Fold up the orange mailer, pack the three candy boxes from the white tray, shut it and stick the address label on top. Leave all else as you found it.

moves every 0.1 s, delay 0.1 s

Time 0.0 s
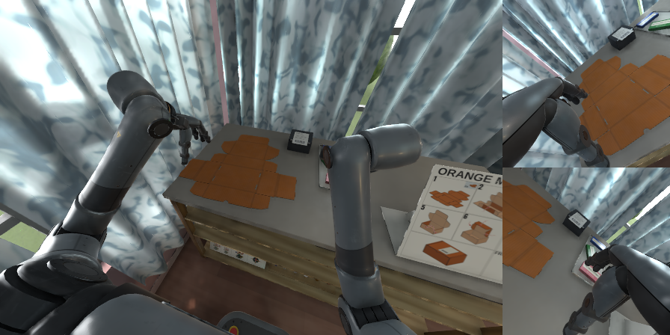C544 R562594329500600501530500595096t517487622i529606624m506607625r482607621e560618253 L456582348500600500471500404096t517513622i529394623m506393625r482393621e402598283 E518543

hold
R500498500 L500498500
R500494500e500494500 L500494500e500494500
R500489500e500489499 L500489500e500488499
R500484500e500483499 L500484500e500483499
R500479499e500480500 L500479499e500480501
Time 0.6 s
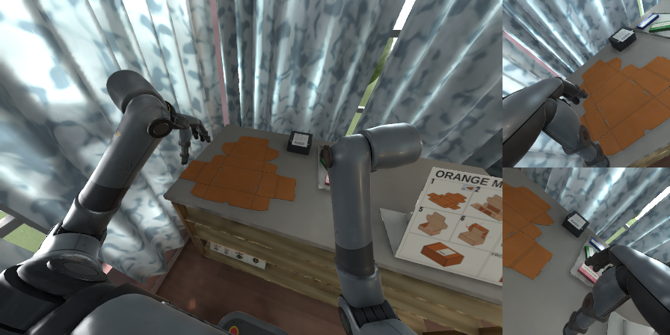C544 R562594329500600501530500595096t517487622i529606624m506607625r482607621e560617254 L456581348500600500471500404096t517513622i529394623m506393625r482393621e403598283 E518543

R500474500e500477503 L500474499e501477503
R500473500e500476504 L500473500e501476504
R500477500e500478502 L500477500e500478502
R500480500e500480500 L500479500e500479500
R500481499e500481498 L500481500e500480499
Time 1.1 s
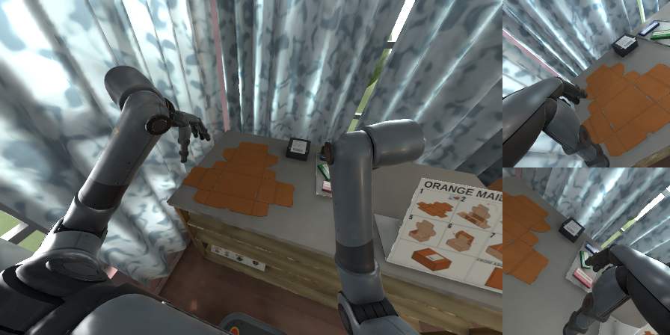C544 R562592329500600501530500595096t517487622i529606624m506607625r482607621e560617255 L456580348500600500471500404096t517513622i529394623m506393625r482393621e403597284 E518543

R500480499e500480499 L500480500e500480499
R501479500e500479500 L500479499e500479500
R501480500e500480500 L500480499e500480499
R500480500e500480500 L500480500e500480500
R500480500e500480499 L501480500e500480500
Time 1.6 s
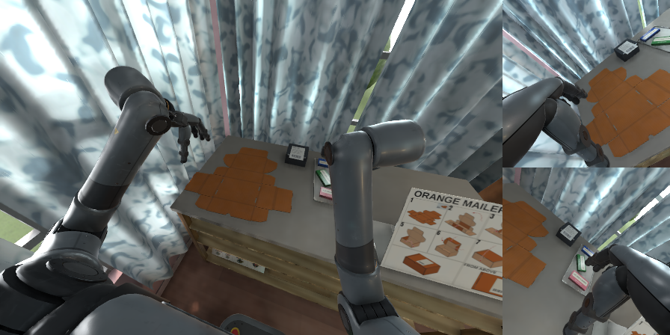C544 R562592329500600501530500595096t517487622i529606624m506607625r482607621e560618255 L456580348500600500471500404096t517513622i529394623m506393625r482393621e403598284 E518543

R500480500e500479499 L500480500e500479500
R500479500e500479500 L500478500e500479500
R500478500e500479500 L500478500e500479500
R500478500e500479500 L500479500e500479500
R500480499e500480499 L500480500e500480499
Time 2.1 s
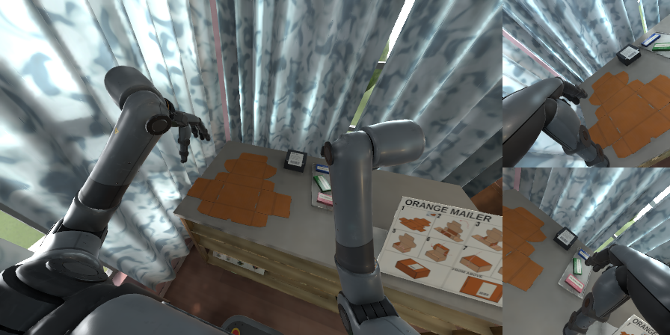C544 R562592329500600501530500595096t517487622i529606624m506607625r482607621e560617255 L456580348500600500471500404096t517513622i529394623m506393625r482393621e403597284 E518543

R500479499e500479500 L500479500e500479500
R500480500e500480499 L500480499e499479499
R500482500e500481498 L500482499e499480498
R500487500e500483495 L500486500e499483496
R500492500e500489496 L500492500e500490497
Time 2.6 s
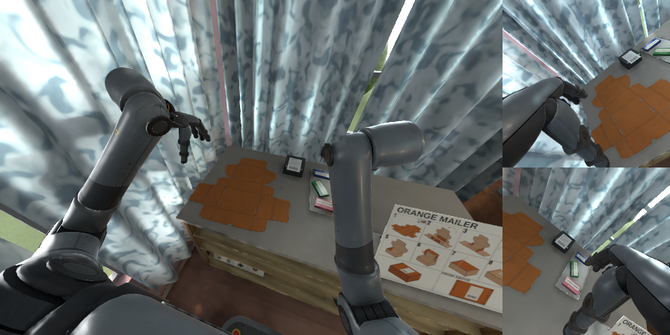C544 R562594329500600500530500595096t517487622i529606624m506607625r482607621e560617254 L456581348500600500471500404096t517513622i529394623m506393625r482393621e402597283 E518543

R500496500
R500499500
hold
hold
hold
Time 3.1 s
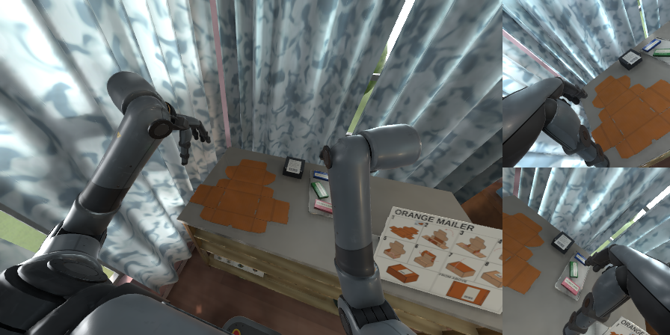C544 R562594329500600501530500595096t517487622i529606624m506607625r482607621e560618253 L456582348500600500471500404096t517513622i529394623m506393625r482393621e403598282 E518543

L501499500
L504505503499502500500
L510519508498506499500e508510499
L520537513497511499500e517521496
L532554516497516498500e525528494
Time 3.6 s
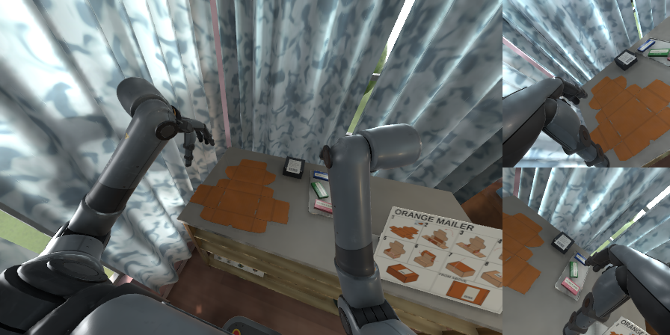C544 R562594329500600501530499595096t517487622i529606624m506607625r482607621e560618254 L461590351501600497463498407096t517513622i529394623m506393625r482393621e406602282 E518543

L545569515497520499500e532532491
L558580509498524499500e539535488
L571584499501527499500e544534484
L580584487503529500500e547532481
L583575476506529500500e547527480
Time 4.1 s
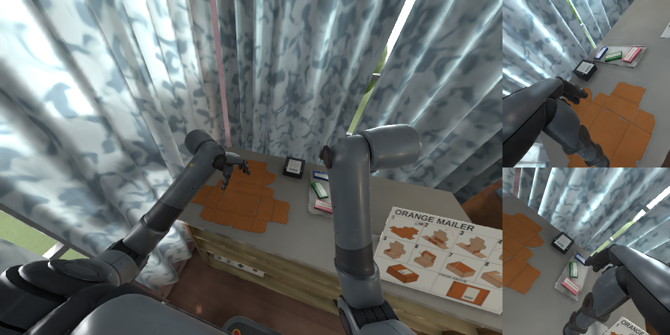C544 R562594329500600501530500595096t517487622i529606623m506607625r482607621e560618253 L489627354500600494430496429096t517513622i529394623m506393625r482393621e422616278 E518543

L581562469508528499500e543521479
L573547467509525499500e537515481
L557531470508519499500e529509485
L538518479505512499500e519506489
L518508490503506499500e509503494
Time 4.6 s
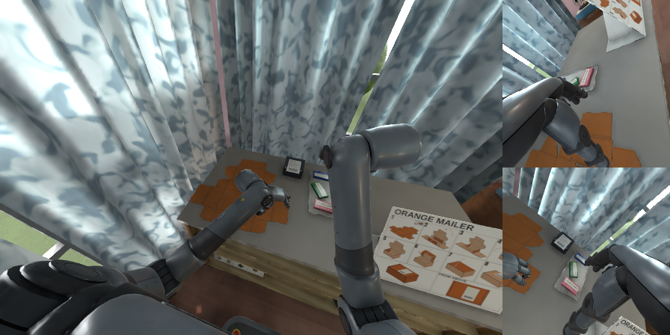C544 R562594329500600501530500595096t517487622i529606623m506607625r482607621e560618254 L526654340500600507406502467096t517513622i529394623m506393625r482393621e445626268 E518543

hold
hold
hold
hold
B500500503
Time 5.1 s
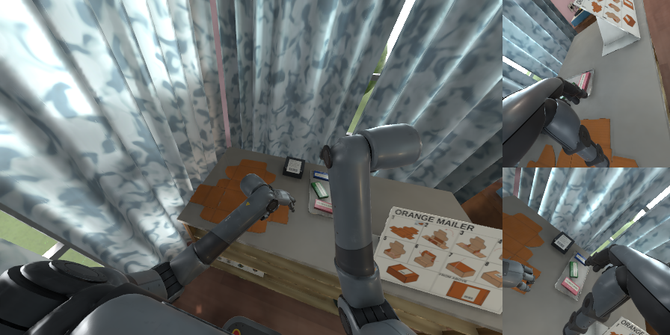C544 R562594329500600501530500595096t517487622i529606624m506607625r482607621e560618253 L528655340501600508405503468096t517513622i529394623m506393625r482393621e446627268 E518543

B500500510
B500500521
B500500533
R498500501 L498500500 B500500543
B500500552
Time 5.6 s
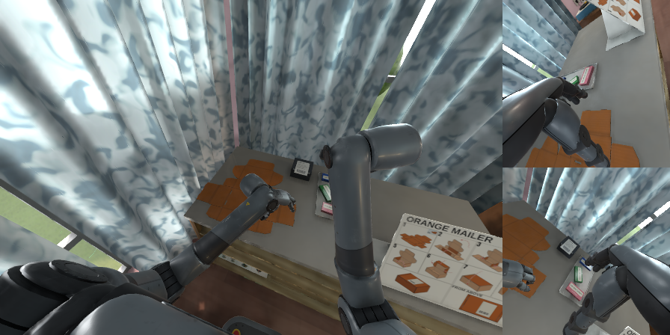C544 R562594329499600501530500595096t517487622i529606624m506607625r482607621e560618253 L528655340501600508405503468096t517513622i529394623m506393625r482393621e445627268 E518543

B500500559
R499499500 L499500500 B500500566
B500500571
B500500575
L499499500 B500500580
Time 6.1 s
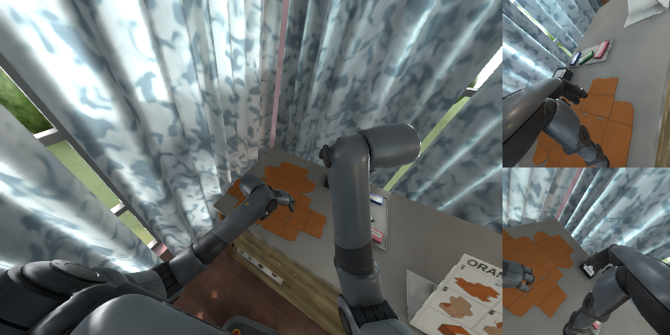C544 R561594329500600500530500595096t517487622i529606624m506607625r482607621e560617254 L527655340501600508405503468096t517513622i529394623m506393625r482393621e445627267 E518543

B500500582
R499500499 B500500583
B500500581
B500500579
B500500574
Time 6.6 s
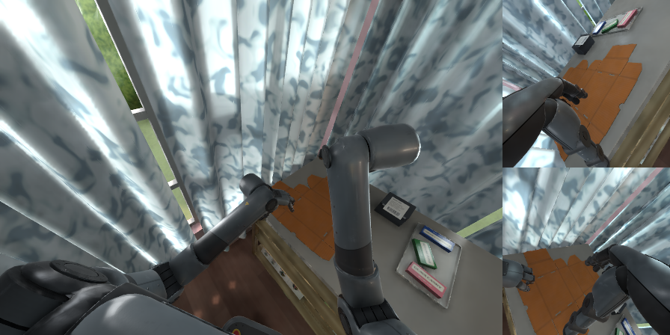C544 R561594329500600500530500595096t517487622i529606623m506607625r482607621e560617253 L527655340501600508405503468096t517513622i529394623m506393625r482393621e445627267 E518543

B500500568
B500500561
L501500499 B500500554
B500500546
B500500537
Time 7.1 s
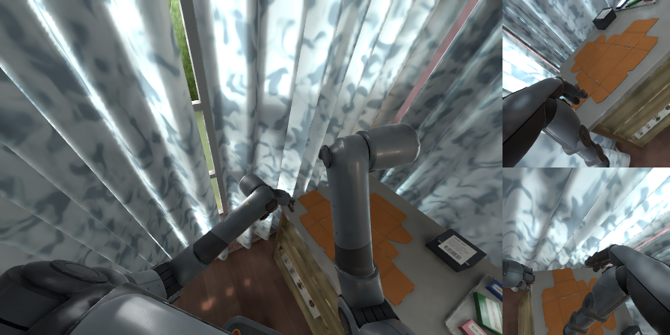C544 R561594329500600500530500595096t517487622i529606623m506607625r482607621e560617253 L527655340501600508405503468096t517513622i529394623m506393625r482393621e446627267 E518543

R502500499 L501500500 B500500527
B500500516
R502500499 L502499499 B501500505
L502499499 B504500492
B509500478
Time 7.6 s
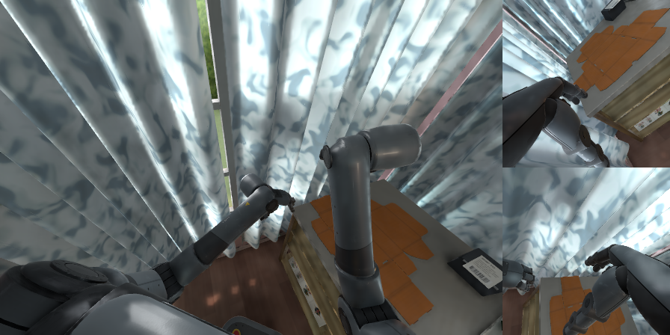C543 R562594329500600501530499595096t517487622i529606623m506607625r482607621e561618254 L528654340501600508405503468096t517513622i529394623m506393625r482393621e446627268 E518543

R502500501 L502501501 B515499464
R503501502 B521499452
B527499443
L502501501 B530498435
R501500500 B533498427
